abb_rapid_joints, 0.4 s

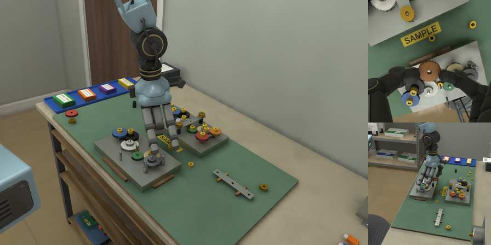R joints -26 41 -25 123 43 18 93, 619 31 106, 10 -5 -99, -59 -81 -1, 31, tips 0 -29 158, 30 123 159, 0 26 161, -30 127 155. Torso joints 556. Camera 47 -420 596, 72 44 -54, 57 -82 10
MoveAbsJ [-25.9,41.0,-24.9,122.7,42.5,18.3,93.2], vmax, fine, tool0;
g_MoveTo 31.0;
Set_thumb [0.0,-28.6,158.0];
Set_index [30.3,123.1,158.5];
Set_middle [0.0,25.7,160.6];
Set_ring [-30.3,126.9,154.9];
Set_torso [555.8];

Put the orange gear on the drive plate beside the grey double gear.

MoveAbsJ [-16.8,38.5,-22.0,129.3,45.9,13.2,88.8], vmax, fine, tool0;
g_MoveTo 16.1;
Set_thumb [0.0,-23.6,155.7];
Set_index [30.3,122.2,159.1];
Set_middle [0.0,17.1,157.1];
Set_ring [-30.3,128.1,153.7];
